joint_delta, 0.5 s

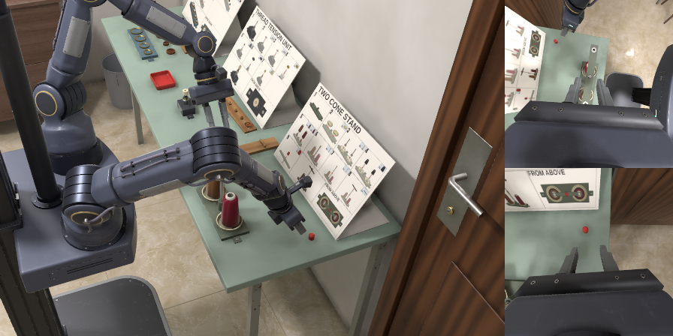R joints 19 51 12 97 92 -17 59, 588 -244 109, 47 5 -88, 11 -99 0, 42. L joints -43 31 -31 102 34 50 88, 447 -6 320, 5 -52 -86, -100 -8 -1, 29. Torso joints 574. Base. Camera 14 -1174 1302, 31 67 -67, 92 -39 4

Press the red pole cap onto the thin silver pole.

R478640526314601425428500 L588425446597508439454500 B500500500
